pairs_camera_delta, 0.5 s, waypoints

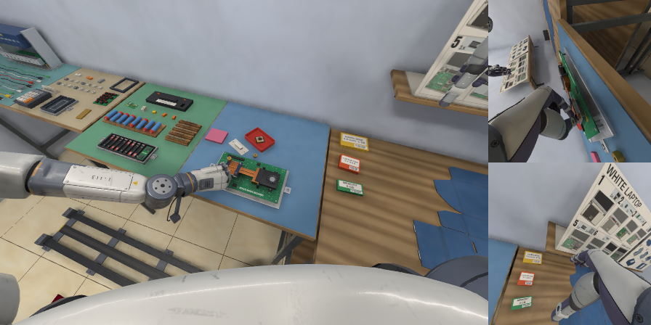R 416 -147 351, 0 59 81, 73 -55 40, 96, tips 15 -12 123, 21 106 124, 4 106 125, -13 107 122, -28 104 102. L -73 28 610, 17 -38 91, -98 -16 12, 0, tips 17 -42 121, 17 -56 123, 6 -45 62, -10 -43 56, -22 -42 51. Base. Head -5 54. Camera 564, 0 -59 -81

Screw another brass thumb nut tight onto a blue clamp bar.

R: position x=+1 y=+0 z=+2 rotation rx=-0.1 ry=-0.1 rz=+0.0 | L: position x=+3 y=-5 z=+3 rotation rx=+0.4 ry=-0.1 rz=+0.0 grip=+12 thumb thumb_x=-2 thumb_y=+16 thumb_z=+4 index index_x=-2 index_y=-11 index_z=+2 middle middle_x=+0 middle_y=+1 middle_z=+11 ring ring_x=+0 ring_y=+2 ring_z=+6 little little_x=+0 little_y=+2 little_z=+5 | base forward=+0 left=+0 turn_left=+0.0
